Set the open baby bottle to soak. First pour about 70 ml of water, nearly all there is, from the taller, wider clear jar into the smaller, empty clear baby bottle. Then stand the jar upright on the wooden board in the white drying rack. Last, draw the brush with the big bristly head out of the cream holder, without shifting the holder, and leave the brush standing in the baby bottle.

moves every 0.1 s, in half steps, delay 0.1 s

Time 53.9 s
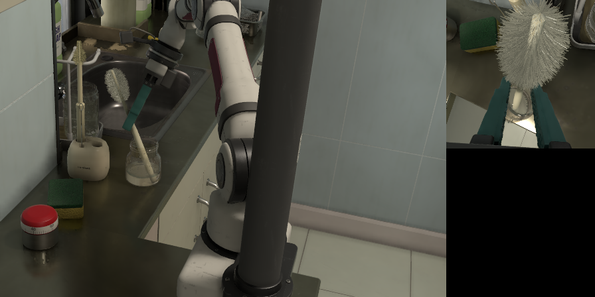C528 R465656555461588473499529596026

hold
hold
hold
hold
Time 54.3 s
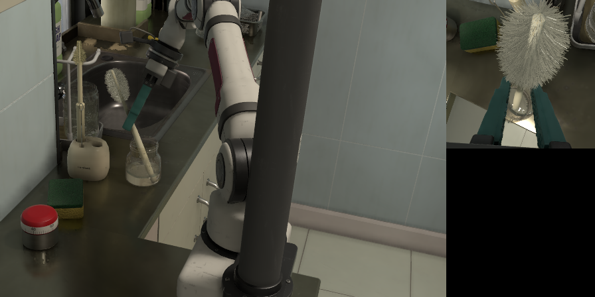C528 R465656555461588473499529596026

hold
hold
R504492501
R509484505
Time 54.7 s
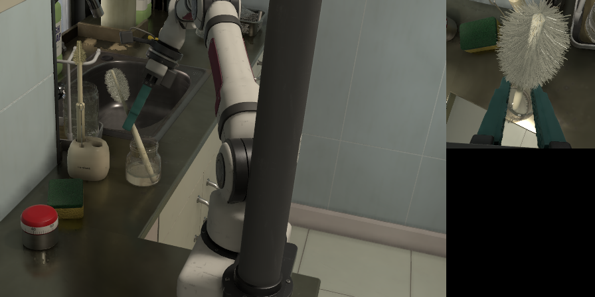C528 R465655555461588473499529596026

R513474508
R518466509
R531460513
R541454516500500500540
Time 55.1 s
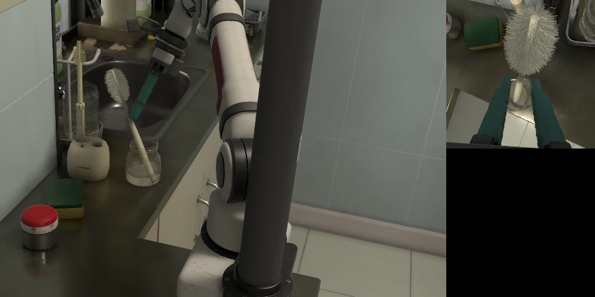C528 R469649557461588473499529596026

R543456513500500498540
R542462511500500498540
R538470510500500500536
R530478507
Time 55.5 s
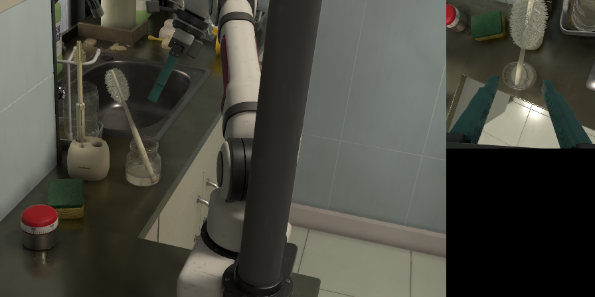C528 R478640560461588473499529596065

R515488504
hold
hold
hold
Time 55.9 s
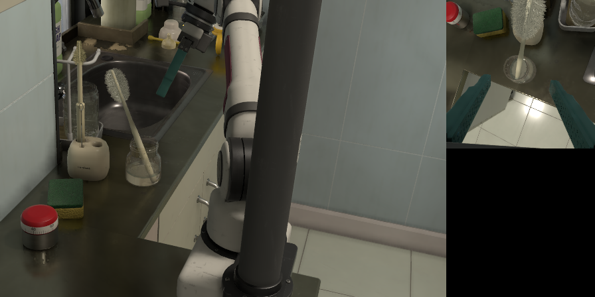C528 R481637561461588473499529596080

hold
hold
hold
hold
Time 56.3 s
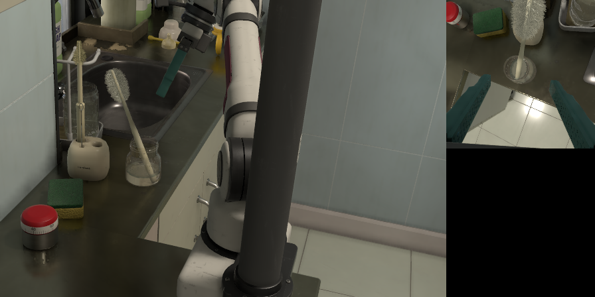C528 R481637561461588473499529596080

hold
hold
hold
hold
